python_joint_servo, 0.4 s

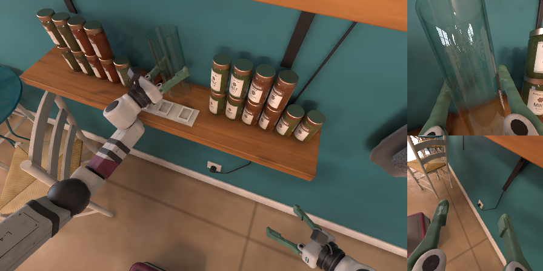R joints 16 44 60 -76 73 -82, 500 -311 832, 46 73 -50, 81 -58 -9, 100. L joints 53 8 42 -50 19 -104, 751 127 1048, 89 -41 20, -45 -87 22, 84. Torso joints 687. Camera 315 -125 1479, 49 18 -86, 36 -93 1
right.servo_j([0.276, 0.772, 1.047, -1.324, 1.267, -1.425])
right.gripper.move(0.100)
left.servo_j([0.918, 0.143, 0.731, -0.864, 0.332, -1.815])
left.gripper.move(0.084)
torso.move(0.687)

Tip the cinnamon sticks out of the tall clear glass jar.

right.servo_j([0.274, 0.773, 1.051, -1.322, 1.266, -1.424])
left.servo_j([0.936, 0.098, 0.691, -0.798, 0.276, -2.147])
left.gripper.move(0.070)
